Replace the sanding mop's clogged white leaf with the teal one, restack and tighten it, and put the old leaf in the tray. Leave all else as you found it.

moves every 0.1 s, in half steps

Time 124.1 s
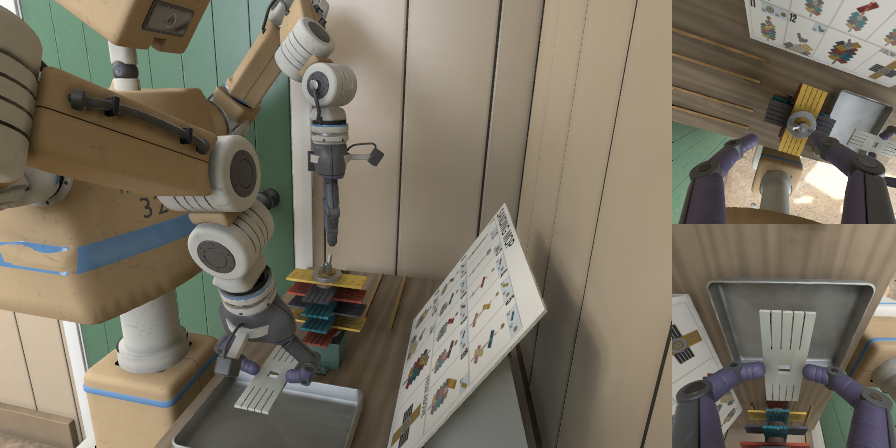C517 R477593372509594533404499528037t500473630i500527630e443501309 L495560429500600500509500400060t500539646i500462647e478467481

R492564524 L513486596e498480575
R494544516 L512486594e498484575
R496524509499500498500 L509488577e506498565
Rt500503499i500496499 L507492555e510508546
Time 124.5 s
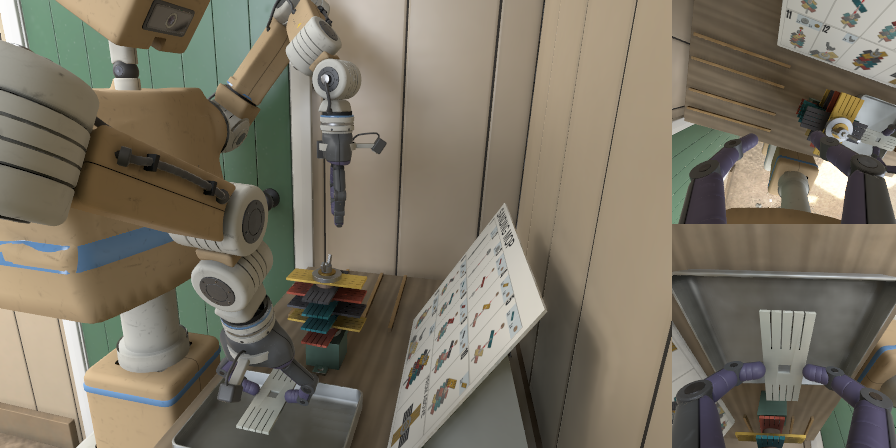C517 R476604376509594533404500527037t500473630i500527630e448508311 L498558448500600499509499400060t500539646i500462647e478464498

Ri500497499 L503496531
L501496513
Rt500502499
hold
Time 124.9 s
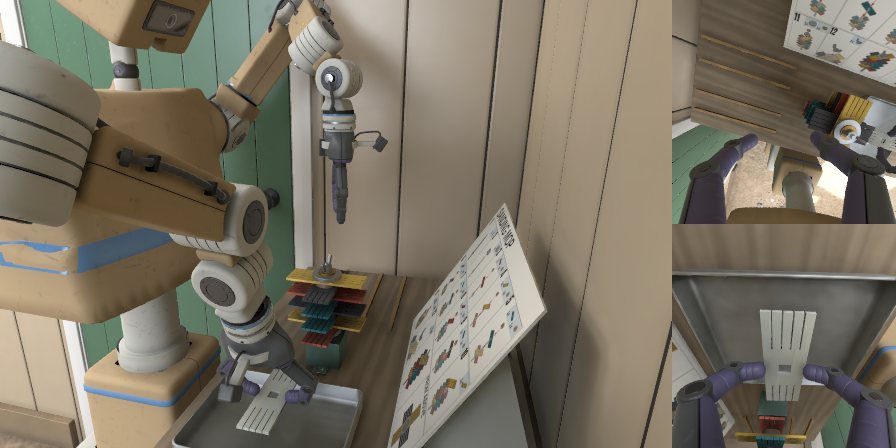C517 R476604376510594533404500527037t500473630i500527630e448508311 L499557451500600500509500400060t500539646i500462647e479465501

hold
R497500502
R496518500
R497538499500498500500
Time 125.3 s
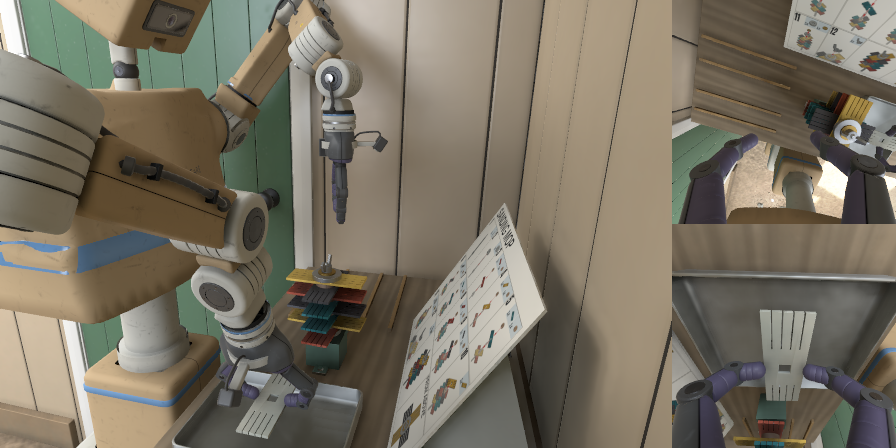C517 R475606376509594533404500527037t500473630i500527630e449509311 L499557451500600500509500400060t500539646i500462647e479465501

R497548499
R497546499
R497536499e502540496
R498524501e498536497
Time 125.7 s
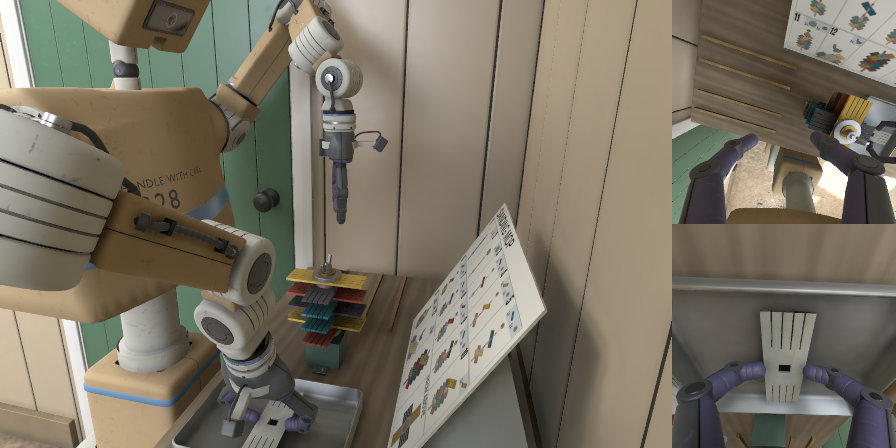C517 R475615376509594533404500526037t500473630i500527630e450517311 L499557450500600500509500400060t500539646i500462647e479464501

R498512501
hold
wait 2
Ri500497499
Rt500501500i500499500
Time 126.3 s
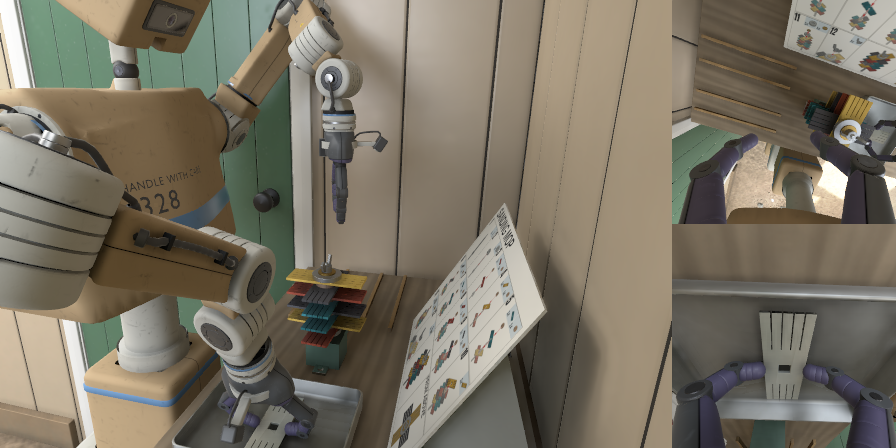C517 R475617376509594533404500527037t500473630i500527630e450520311 L499557450500600500509500400060t500539646i500462647e479465501

Rt500499500i500501500
Rt500496500i500503500
Rt500494500i500506501
R498498501t500494503i500506503
